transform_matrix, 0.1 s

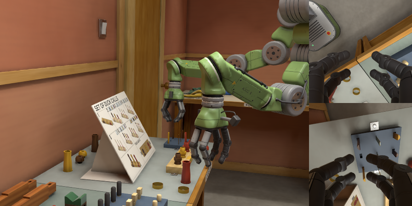R 590 -297 938, -1 13 -99, -99 13 2, 20, tips 19 -18 146, 18 18 146, -18 18 146, -18 -18 146. L 321 439 983, 0 0 -100, 57 82 0, 36, tips 18 26 146, 18 -26 147, -18 -26 147, -18 26 147. Base. Camera 205 1490 1301, 26 -95 -15, -96 -26 3
right matrix: -0.132 -0.991 -0.005 0.590 -0.982 0.130 0.134 -0.297 -0.132 0.023 -0.991 0.938; gripper: 0.020; thumb: 0.019 -0.018 0.146; index: 0.018 0.018 0.146; middle: -0.018 0.018 0.146; ring: -0.018 -0.018 0.146
left matrix: -0.818 0.575 -0.001 0.321 0.575 0.818 -0.001 0.439 0.000 -0.002 -1.000 0.983; gripper: 0.036; thumb: 0.018 0.026 0.146; index: 0.018 -0.026 0.147; middle: -0.018 -0.026 0.147; ring: -0.018 0.026 0.147
base: 0.000 0.000 0.000

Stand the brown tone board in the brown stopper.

right matrix: -0.007 -1.000 0.007 0.591 -0.990 0.008 0.143 -0.299 -0.143 -0.005 -0.990 0.922; gripper: 0.019; index: 0.018 0.017 0.146; ring: -0.018 -0.017 0.146
left matrix: -0.818 0.575 -0.001 0.321 0.575 0.818 -0.002 0.439 -0.001 -0.002 -1.000 0.983; middle: -0.018 -0.025 0.147
